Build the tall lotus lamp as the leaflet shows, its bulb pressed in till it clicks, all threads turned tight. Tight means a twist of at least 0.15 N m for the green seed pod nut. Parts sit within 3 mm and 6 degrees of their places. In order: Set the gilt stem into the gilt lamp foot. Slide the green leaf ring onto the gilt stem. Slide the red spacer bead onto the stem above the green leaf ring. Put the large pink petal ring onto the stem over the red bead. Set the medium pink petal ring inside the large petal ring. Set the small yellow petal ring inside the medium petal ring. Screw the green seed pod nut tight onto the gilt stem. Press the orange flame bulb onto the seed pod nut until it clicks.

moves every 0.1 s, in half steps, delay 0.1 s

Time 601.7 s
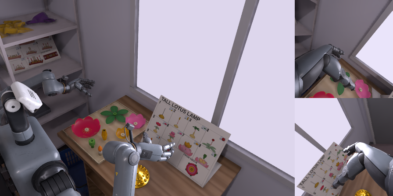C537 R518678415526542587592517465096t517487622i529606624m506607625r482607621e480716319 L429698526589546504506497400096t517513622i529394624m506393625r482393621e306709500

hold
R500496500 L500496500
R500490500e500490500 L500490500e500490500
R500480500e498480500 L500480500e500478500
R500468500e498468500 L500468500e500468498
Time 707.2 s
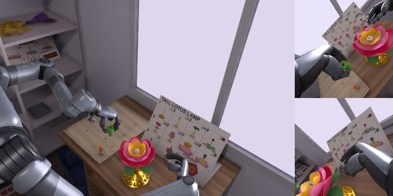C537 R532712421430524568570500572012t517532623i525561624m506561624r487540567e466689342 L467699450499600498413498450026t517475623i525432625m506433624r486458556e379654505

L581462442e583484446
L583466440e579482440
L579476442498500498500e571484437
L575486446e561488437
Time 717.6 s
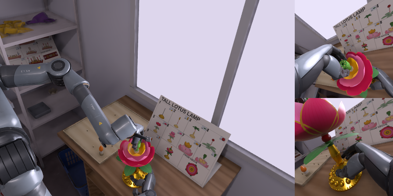C537 R499748426439541568567481572048t521517624i526577624m506585625r487541561e440705337 L497699429500600500468500405031t517474623i526427625m506426625r487460567e419628457

L502502502500610502500t501490498i499507499m500506499
L502502500500600502500t501491498m500506499r500500497
L502502500498560500500t501490498i500506499r500500497
Li499507499m500506498r500500497
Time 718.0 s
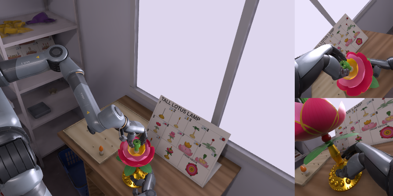C537 R499748426439541568567481572048t521517624i526577624m506585625r487541561e440704337 L496699429499600501413500451026t517472623i526430625m506429624r487460563e412622475

Lr500500497
Lr500500497
L504504500500508502500e498494502
L504504500500546502500t501490498r500499498e483490525
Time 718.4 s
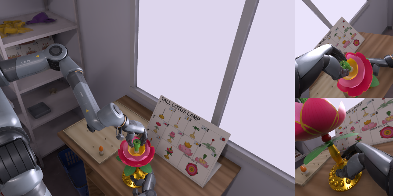C537 R499748426439541568567481572048t521517624i526577624m506585625r487541561e440704337 L496699429499600501411500455026t517472623i526430625m506429624r487460559e411622477

L504504500500582502500
L502504502500598502500e468492544
L502506502500602502500t502492498i500504499m500504499r500499499e479472521
L504504500498586502500t501497500i500501500m500501500r500500499e492458496
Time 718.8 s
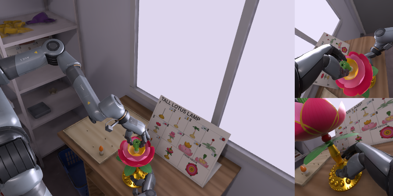C537 R499748426439541568567481572048t521517624i526577624m506585625r487541561e440704337 L496699429499600502401498513026t516472623i526431625m506429624r487459558e406621484

L504504500498568500500t500501500i500499500m500499500r500501500
L506504500500560500500t500501500i500498500m500498500r500501501
L506504502500540500500t500501500i500497500m500498500
L506504504500496500500t499501500i500497500m500497500
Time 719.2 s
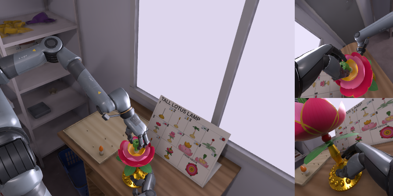C537 R499748425439541568567481572048t521517624i526577624m506586625r487541561e440704337 L496699429500600501420499559030t517475623i526430625m506428624r487459558e405617484

L506504504500458502500m500499500e498478494
L506502500500442502500t499500499m500501500e498502504
L506502500500430500500m500502500e500526510
L506502502500418498500t500502500r500500502
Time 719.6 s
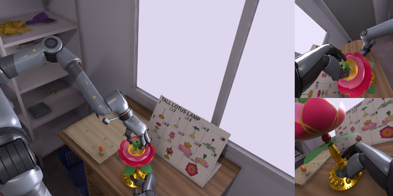C537 R499748425439541568567481572048t521517624i526577624m506586625r487541561e440704337 L496699429498600501405498533032t516476623i526427625m506427624r487459558e405617485

L506502500500408498500t501503500r500500503
L506502498498400500500e532510456
L506502498498394500500
L506504500500390500500e544510422
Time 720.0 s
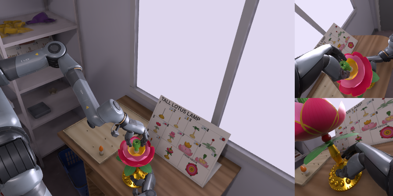C537 R499748426439541568567481572048t521517624i526577624m506585625r487541561e440704337 L496699429499600500407499464034t516478623i526427625m506427624r487459561e409621481

L504504502500390502500
L504504502500390502500
L502506502502402502500t500497501i500505500m500499500r500501506e531534409
L502506500502426502500t500496501
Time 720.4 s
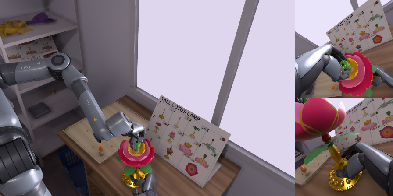C537 R499748426439541568567481572048t521517624i526577624m506585625r487541561e440704337 L497699429500600499462499408035t517479623i526427625m506427624r487459561e417626464

L502504500500460502500i500502500
L500504500500502502500t500495500i500499500
L500502500500542502500t500497499i500503499m500502500r500499500
L502502502500578502500t501494498i499506499m500504499r500500498e478464571
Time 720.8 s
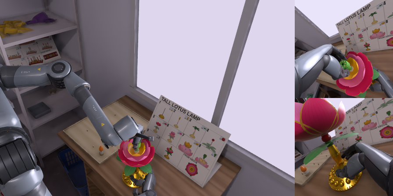C537 R499748426439541568567481572048t522517624i526577624m506585625r487541561e440704337 L497699429500600500479500402030t517474624i526428625m506426624r487460567e420629455

L504502502500600502500t501490497i499509498m500506499r500500497
L502502500500608502500t501490497i499509498r500500497e462468588
L502502500498608500500t501489497r500500497
L502502500498608502500m500504499r500500497e456486576
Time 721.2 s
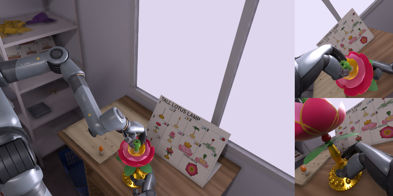C537 R499748426439541568567481572048t522517624i526577624m506585625r487541561e440704337 L496699429499600501418500442026t516472623i526430625m506429624r487460564e414623471

L502502500498608502500r500500497
L504502498498606502500t502490498r500500497e468488542
L502502498498600502500t501493498i500505499m500503499r500500499e481464513
L504502498500582500500t501498500i500501500m500501500r500500501e494458492
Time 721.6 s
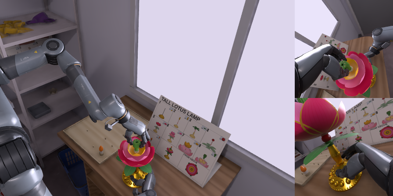C537 R500748426439541568567481572048t522517624i526577624m506585625r487541561e440704337 L496699429498600501402498517026t516472623i526430624m506429624r487460560e406620484

L506502498500566498500t500501500i500499500m500499500r500500502
L504500498500558500500t501501500i500498500m500498500
Lt500501500i500497500m500497500e499534512
L506502502498486502500m500498500
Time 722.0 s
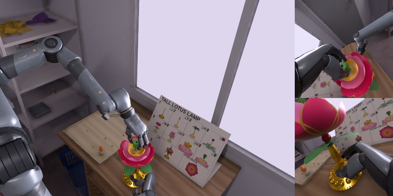C537 R499748425439541568567481572048t522517624i526577624m506586625r487541561e440704337 L496699429500600502421499561031t516476623i526429625m506428624r487460562e405617484

L506502502500452502500m500501500e500472490
L504504500500442500500t500499499m500501500e498500504
L504504498500430500500
L506504502498416500500
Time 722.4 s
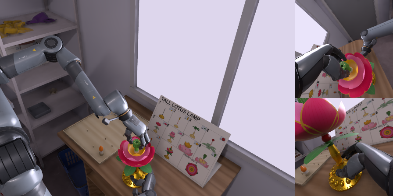C537 R499748425439541568567481572048t522517624i526577624m506586625r487541561e440704337 L496699429499600502405498531031t516475623i526427625m506428624r487460562e405617484

L506502502498408498500
L506502500498398500500
L506502498500392500500e541510434
L506504500500392500500
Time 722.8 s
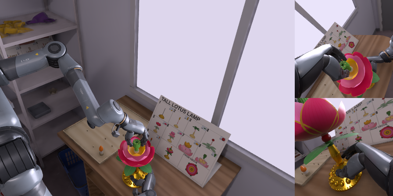C537 R499748426439541568567481572048t522517624i526577624m506586625r487541561e440704337 L496699429499600500408499461031t516475622i526427625m506427624r487460562e409621480

L506504500500390500500e542520412
L504504502500390502500m500501500
L502504502500402502500t501499501i500505500m500504500r500500505
L500506500500428502500m500504500
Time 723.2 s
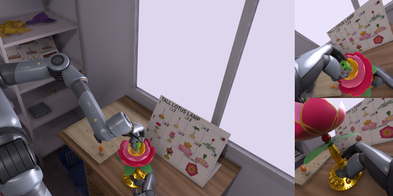C537 R499748426439541568567481572048t522517624i526577624m506586625r487541561e440704337 L497698429500600500464500407031t516475622i526427625m506428624r487460562e418625463

L502506500500466502500t501498501m500499500
L500504500500508502500t500497501i500499500e502494500
L502504500500546502500t500498499i500503499m500503499e490472538
L502504500500582502500t500493498i499506499m500506499r500500497
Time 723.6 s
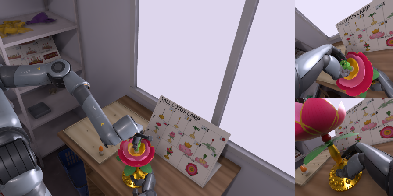C537 R499748426439541568567481572048t522517624i526577624m506586625r487541561e440704337 L497699429500600500477500403029t517474624i526428625m506427624r487460567e420629455

L502502500500604502500t500492497i499509498m500507498
L502502500500610502500t501491498r500500497e462472588
L502502500498588502500t501491498r500500497
L502502498498546500500m500505499r500500497
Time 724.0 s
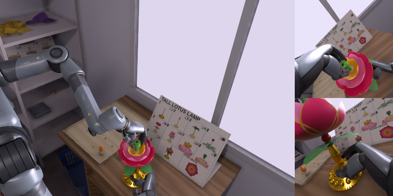C537 R499748426439541568567481572048t522517624i526577624m506585625r487541561e440704337 L496699429499600501417500444026t517473623i526430624m506430624r487460564e414622472

Lr500500497
L504502498t501491498r500500497
hold
L504502500500518502500r500499497
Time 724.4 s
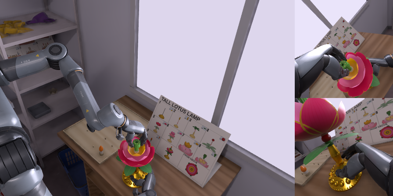C537 R500748426439541568567481572048t522517624i526577624m506585625r487541561e440704337 L496699429499600501411500454026t516472623i526430624m506430624r487460560e411621477

L504504500500556502500e478494533
L502504500498588502500t502493498i500506499
L502504500498602502500t502491498r500499499e468486540
L502504500500598502500t501495499i500504499m500503499e484462509
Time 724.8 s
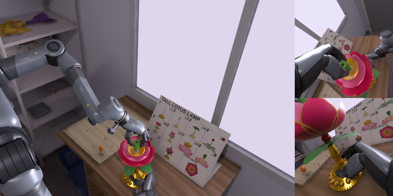C537 R499748426439541568567481572048t522517624i526577624m506585625r487541561e440704337 L496699429499600501400499500026t516473623i526430624m506430624r487459557e407620483

L502504500500578500500t500499500i500501500m500501500r500500501e499462490
L504504498500564500500t500501500i500499500m500499500r500501501
L504502500500558500500t500501500i500498500m500498500e501542514
L504502502500530502500t500501500i500497500m500497500e497554522
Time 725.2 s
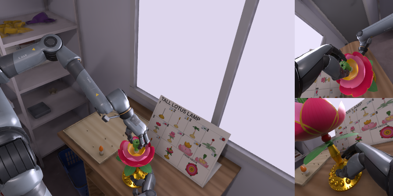C537 R499748425439541568567481572048t522517624i526577624m506586625r487541561e440704337 L496699429500600502416499554029t516475623i526430625m506429624r487459558e405615483

L506504506500482502500t500501500i500498500e495520512
L506502502500448500500m500499500
L504502498500434500500m500501500
L504502498500422500500t500502500m500501500r500500502
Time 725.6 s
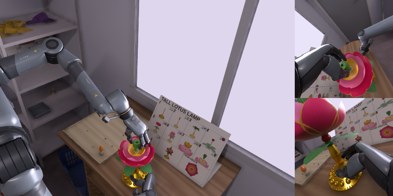C537 R499748426439541568567481572048t522517624i526577624m506586625r487541561e440704337 L496699429499600502408498540032t516476623i526428625m506427624r487459558e405620486

L506504500498410498500t501503500r500501505
L506504502498400498500
L506502500498394500500e537512448
L506502500500392500500
